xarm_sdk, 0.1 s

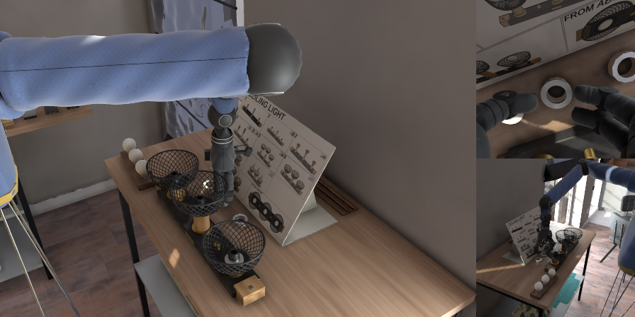R 681 -126 36, -2 2 -100, -44 -90 -1, 41, tips 0 -33 159, 15 31 160, -15 31 161. Base. Camera 179 -1085 877, 42 72 -55, 86 -51 -2
arm.set_servo_cartesian([680.6, -126.4, 36.1, -179.7, 1.7, -26.0])
arm.set_gripper_position(231)
arm.move_thumb(0.0, -32.9, 159.2)
arm.move_index(15.2, 30.7, 160.3)
arm.move_middle(-15.2, 31.1, 160.5)
base.move(0.0, 0.0, 0.0)

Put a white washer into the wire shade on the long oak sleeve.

arm.set_servo_cartesian([678.9, -125.1, 53.9, -179.7, 0.4, -23.0])
arm.set_gripper_position(234)
arm.move_thumb(0.0, -32.8, 159.3)
arm.move_index(15.2, 30.9, 160.2)
arm.move_middle(-15.2, 30.7, 160.5)
